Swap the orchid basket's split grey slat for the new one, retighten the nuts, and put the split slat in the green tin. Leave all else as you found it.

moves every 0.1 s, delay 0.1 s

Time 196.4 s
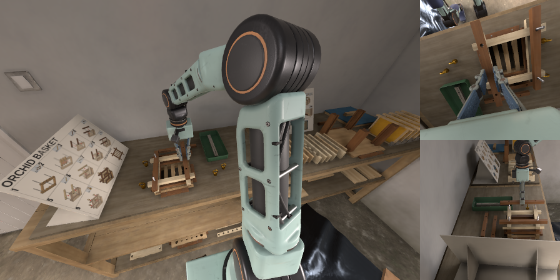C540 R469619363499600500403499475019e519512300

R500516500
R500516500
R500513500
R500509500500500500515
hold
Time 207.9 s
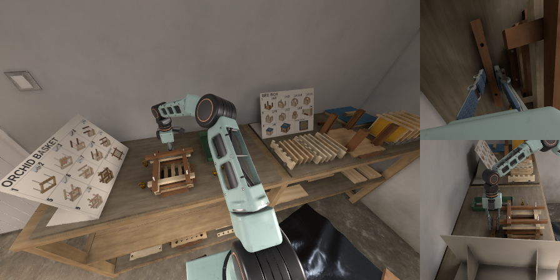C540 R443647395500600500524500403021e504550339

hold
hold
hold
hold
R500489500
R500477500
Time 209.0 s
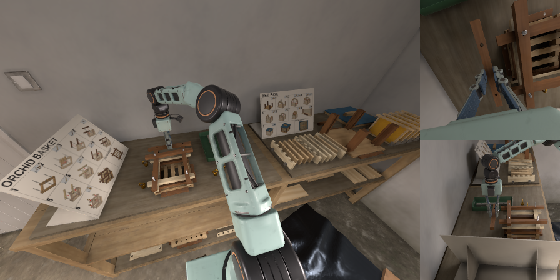C540 R443626394499600501524501403019e506541333

R511468453
R514477446
R514485442499499500500
R514492441
R514497442
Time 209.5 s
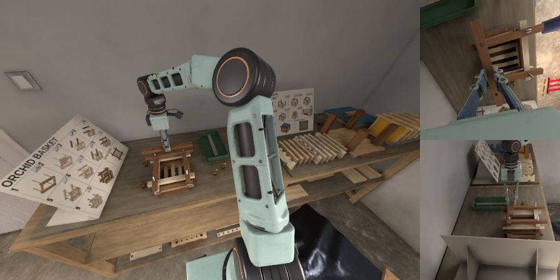C540 R450610368499600502525502403019e517520314

R513504447
R512511453
R508514469
R504513484
R501508495
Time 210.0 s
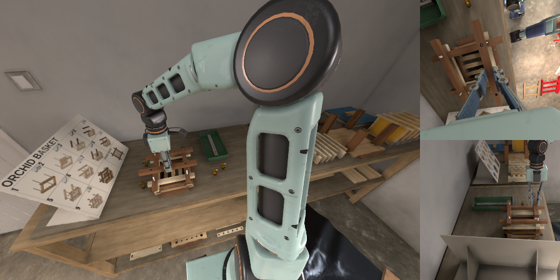C540 R456613343499600502525502403019e522509294

R500503499499499500500
hold
hold
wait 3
R500502500
R500505501500501500500
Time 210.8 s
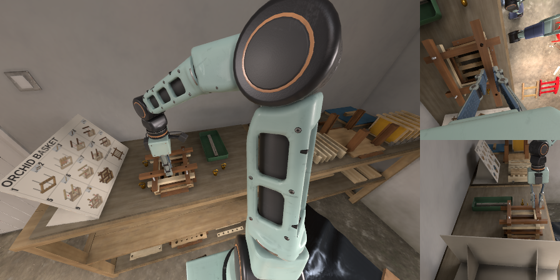C540 R457615341500600500526500403019e521509294

R500506501
R500505500
R500504499
R500504500
hold
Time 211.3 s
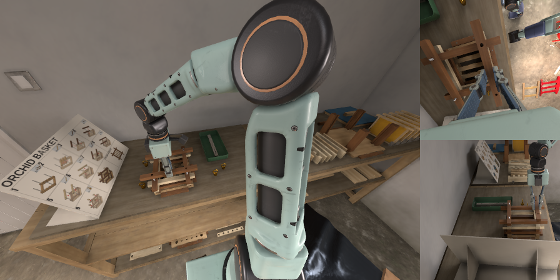C540 R457618341500600500525500403019e521510295

hold
hold
R500506500
R500511500
R500512500
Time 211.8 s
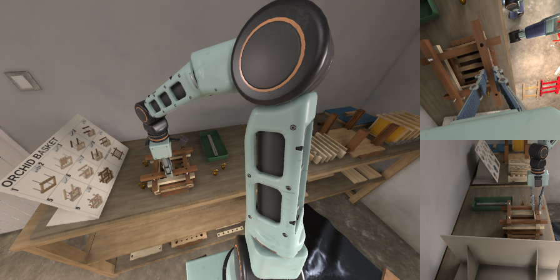C540 R457620341500600500525500403019e521510296

R500509499500500500515
hold
R500501500
hold
hold
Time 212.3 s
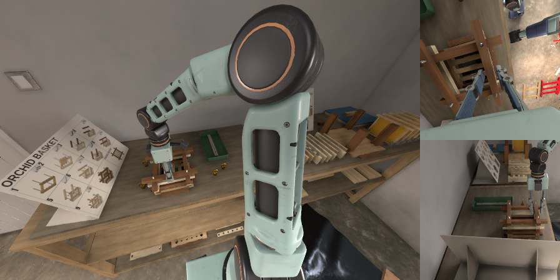C540 R457623341500600500525500403034e520511298

hold
R500490500500500500496
R503481502
R514478506
R526481511
R541487518
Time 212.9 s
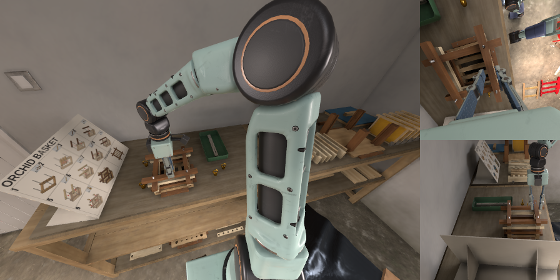C540 R459617342500600500525500403030e522509294

R553495522500501500500
R557505524e515497493
R556512524e516500502
R554520523
R551527522
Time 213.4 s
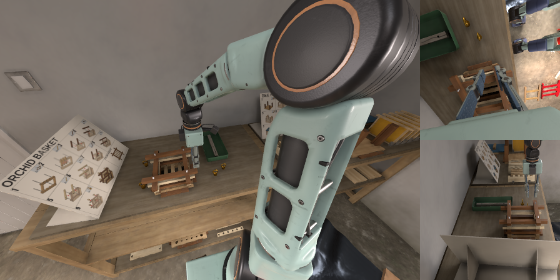C540 R486616354499600500524500403030e530507289

R540534517
R529539512
R515532507
R506521502
R501510500
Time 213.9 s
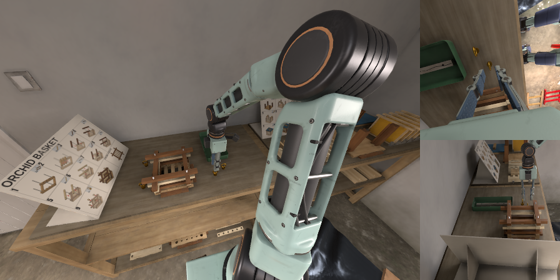C540 R506634363499600500524500403030e537512300

R499503500
hold
hold
R500500500
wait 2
R500509500
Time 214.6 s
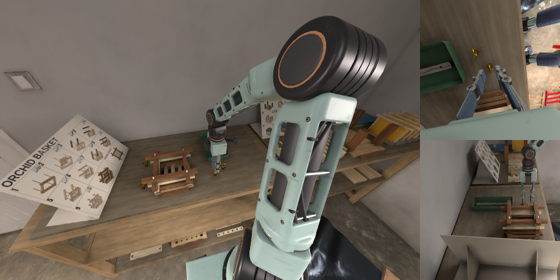C540 R506636363500600500524500403030e537513301

R500518500
R500520500
R500516500
R500509499
hold
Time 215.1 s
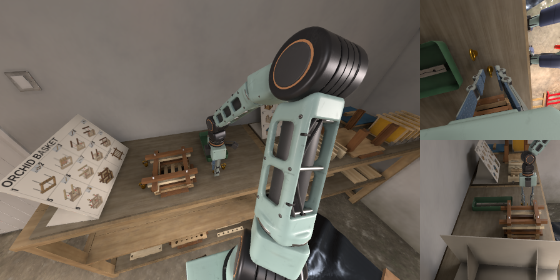C540 R506644363500600500524500403030e538515306

hold
R500500501500500500470
R500500501
hold
hold
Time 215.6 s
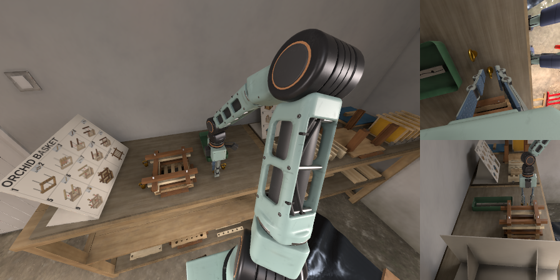C540 R506645363500600500524500403030e538516307

hold
hold
hold
hold
hold
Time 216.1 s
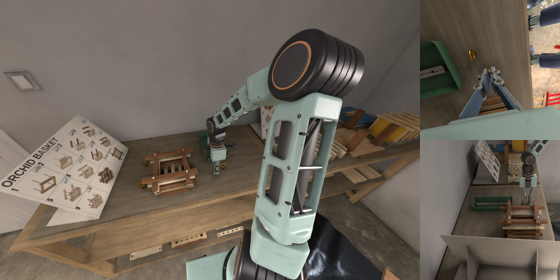C540 R506645363500600500524500403005e538516307

hold
hold
hold
R500490500
R499478499500497500500
R496464497500487500500
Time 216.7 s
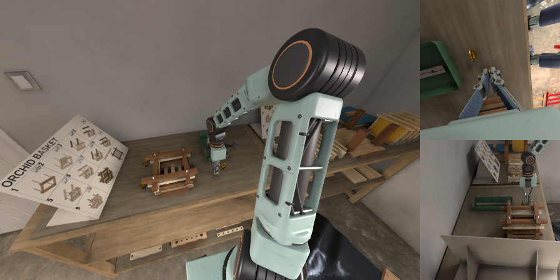C540 R506643363500600500524500403005e538515305

R490456496500476500500
R481453491500464500500
R473455486500455500500
R468463483499450500500
R465472482499448500500
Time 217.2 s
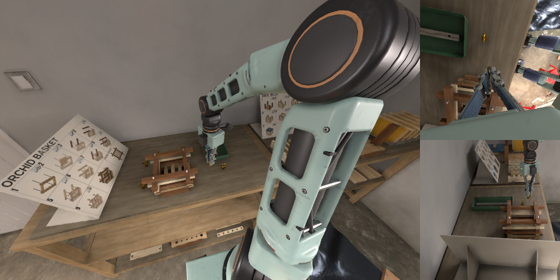C540 R498620359500600502570501428005e535508290

R464481482499448500500e499499495
R464486482500449501500
R467493484500450501500
R471499485500452500500
R480504490500463500500
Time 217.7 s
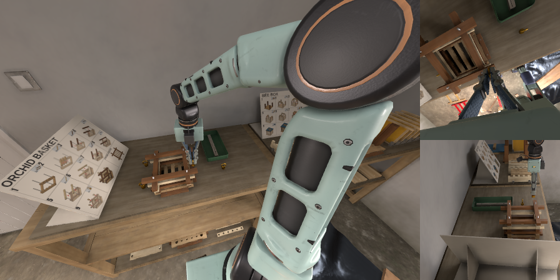C540 R480610349500600501598500518005e533507287

R490506495499475501500e511506517
R496504498499488501500e510505513
Re505502505
R500500499500500500500
R500500500
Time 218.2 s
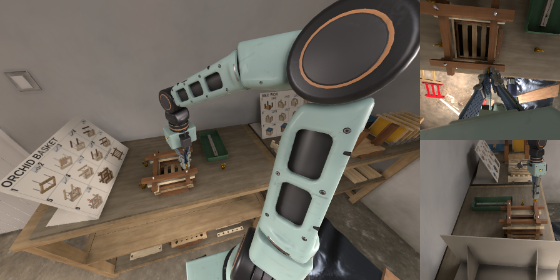C540 R474612346500600500583500556005e537509294

hold
hold
hold
R501502500
R501505500
R501506500
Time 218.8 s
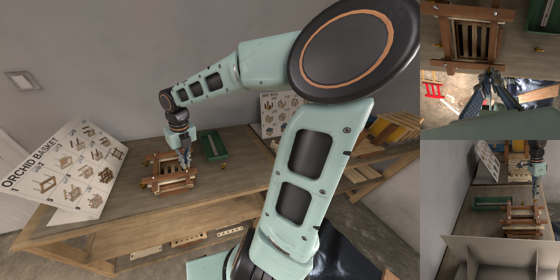C540 R474612346500600500583500556005e537510294

R500505500
R500504500
R500503500
R500502500
hold
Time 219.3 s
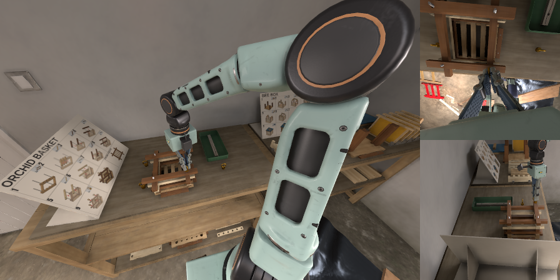C540 R474615346500600500583500556005e537510295

hold
hold
R500501500500524500500
R500502500500549500500
R499501500500558500500
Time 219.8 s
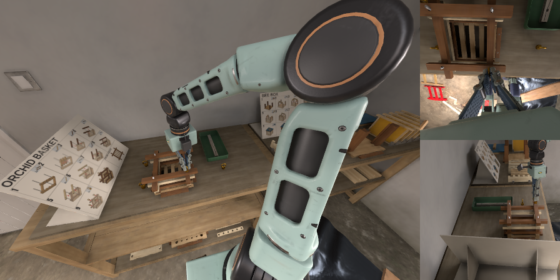C540 R474616346500600500590500543005e536510294

R499502501500558500500
R499502501500558500500
R500502501500558500500
R500502501500559500500
R500502501500559500500
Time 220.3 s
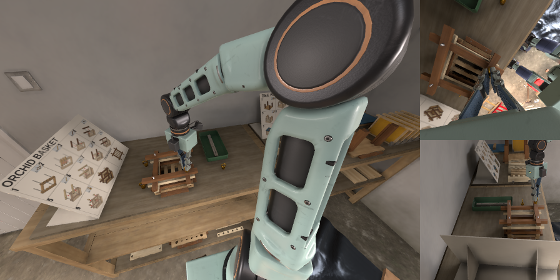C540 R474616346500600501579501439005e528507288

R500502501500558500500
R500502500500558500500
R500502500499558500500
R500502500499558500500
R500502500500558500500
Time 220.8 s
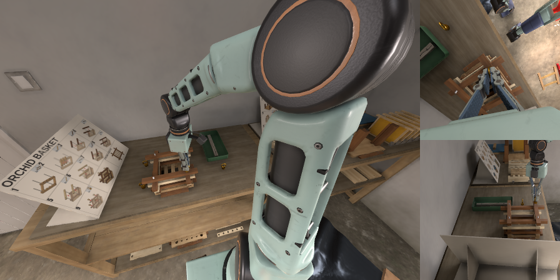C540 R474615346500600501479501402005e525506286

R500502500500558500500
R500502500500558500500
R500502500500559500500
R500502500500558500500
R500502500500558500500e500500501
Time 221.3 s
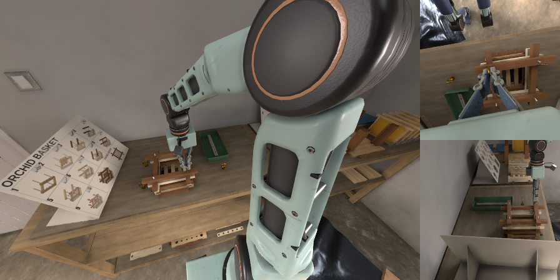C540 R474615346500600501403500476005e522506284

R500502500500559501500
R500502500500559501500
R500502500500558500500
R500502500500558500500
R500503500500558500500
